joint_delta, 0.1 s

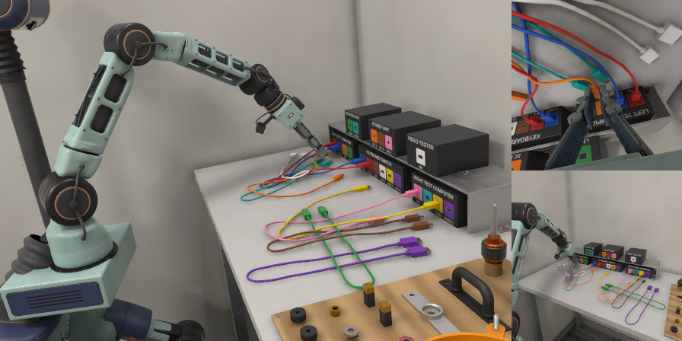R joints -30 30 5 89 -30 30 44, 630 332 47, 57 13 -81, -21 98 0, 11. Torso joints 145. Base. Camera 464 -976 444, -2 95 -32, 99 -3 -14

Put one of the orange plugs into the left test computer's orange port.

R514536511440512522473489 B500500500
